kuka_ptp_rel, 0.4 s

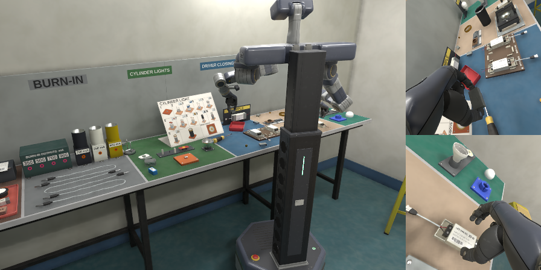R joints 60 45 -69 67 7 -75 73, 529 -488 62, 0 0 -100, 38 -93 0, 57, tips 15 11 124, 24 82 125, 7 83 125, -10 40 66, -21 39 60. L joints -40 88 107 122 -51 -102 -130, 382 201 208, 0 -1 -100, -69 73 0, 24, tips 15 -20 124, 15 -73 125, 6 -45 62, -11 -42 56, -22 -42 51. Torso joints 663. Base. Camera -1352 673 733, 92 -15 -36, -17 -98 -3

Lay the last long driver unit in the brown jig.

R: PTP_REL {A1 -0.18, A2 -0.05, A3 -0.05, A4 -0.27, A5 -0.10, A6 0.17, A7 0.17}
R: GRIP(57.0)
L: PTP_REL {A1 -15.71, A2 -0.57, A3 5.62, A4 -2.88, A5 5.02, A6 7.82, A7 2.83}
L: GRIP(9.0)
SET_torso({t1 1.5})
